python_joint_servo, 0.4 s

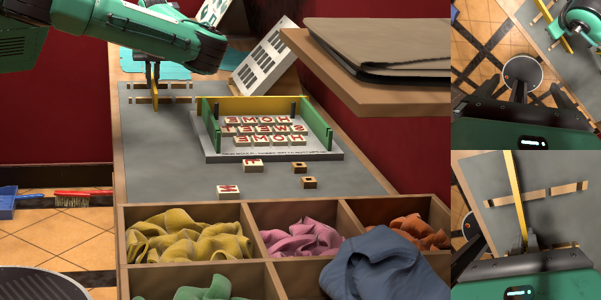R joints 69 16 -82 97 -110 94 17, 530 19 43, 0 0 -100, 88 -48 0, 9. L joints 103 33 -79 132 110 -95 111, 359 84 284, 0 0 -100, 17 -99 0, 110. Torso joints 611. Base. Camera -551 -1678 636, 58 73 -37, 79 -61 4
right.servo_j([1.200, 0.276, -1.427, 1.686, -1.923, 1.645, 0.297])
right.gripper.move(0.009)
left.servo_j([1.792, 0.567, -1.385, 2.302, 1.914, -1.666, 1.936])
left.gripper.move(0.110)
torso.move(0.611)
base.move(0.000, 0.000, 0.000)

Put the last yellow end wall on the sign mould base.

right.servo_j([1.227, 0.275, -1.407, 1.700, -1.894, 1.673, 0.306])
right.gripper.move(0.000)
